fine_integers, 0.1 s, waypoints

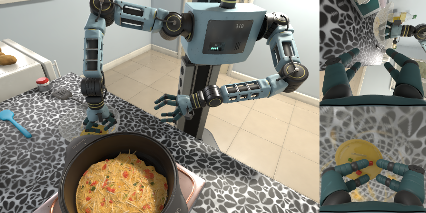R 275 -555 24, -1 0 -100, -30 96 0, 13, tips 19 -15 109, 19 14 109, -19 14 109, -19 -14 109. L 273 -301 104, -15 -90 -41, -7 -40 91, 57, tips 19 37 131, 19 -37 131, -19 -37 131, -19 37 131. Camera 881 -424 635, -76 15 -63, 15 99 4
27524,-55450,2367,4700,-30993,11,1270,1857,-1463,10925,1857,1428,10881,-1857,1419,10879,-1857,-1448,10865,27315,-30058,10386,19874,-1683,-1103,5705,1857,3674,13108,1857,-3651,13108,-1857,-3650,13108,-1857,3653,13108

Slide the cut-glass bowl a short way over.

25385,-47192,2372,4856,-31082,22,1373,1857,-1477,10933,1857,1522,10899,-1857,1523,10899,-1857,-1520,10900,27269,-30000,10362,19876,-1679,-1100,5744,1857,3712,13127,1857,-3677,13131,-1857,-3677,13131,-1857,3679,13131
